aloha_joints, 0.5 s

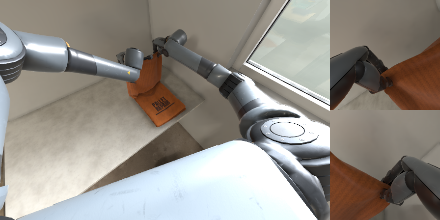R joints 51 42 -42 75 48 -37 18, 796 -183 314, 34 15 -93, 87 33 37, 2, tips 12 32 123, 24 49 124, 6 52 125, -13 48 121. L joints 108 25 -124 85 52 -62 126, 719 11 312, 33 12 -93, -87 -33 -36, 2, tips 19 -34 124, 24 -52 126, 6 -52 125, -13 -48 121. Torso joints 790. Base. Head -18 58. Camera 116 -22 731, 50 -16 -85, -31 -95 0
[1.892, 0.438, -2.164, 1.492, 0.913, -1.089, 2.203, 0.02, 0.019, -0.034, 0.124, 0.024, -0.052, 0.126, 0.006, -0.052, 0.125, -0.013, -0.048, 0.121, 0.889, 0.733, -0.730, 1.302, 0.841, -0.650, 0.307, 0.02, 0.012, 0.032, 0.123, 0.024, 0.049, 0.124, 0.006, 0.052, 0.125, -0.013, 0.048, 0.121, 0.790, 0.000, 0.000, 0.000, -0.315, 1.012]

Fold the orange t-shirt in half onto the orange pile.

[1.854, 0.399, -2.168, 1.600, 0.828, -1.204, 2.350, 0.00, 0.023, -0.075, 0.102, 0.022, -0.024, 0.111, 0.006, -0.040, 0.118, -0.013, -0.048, 0.121, 0.685, 0.804, -0.681, 1.489, 0.717, -0.588, 0.390, 0.00, 0.022, 0.073, 0.102, 0.022, 0.025, 0.111, 0.006, 0.038, 0.118, -0.012, 0.042, 0.118, 0.790, 0.000, 0.000, 0.000, -0.314, 1.012]
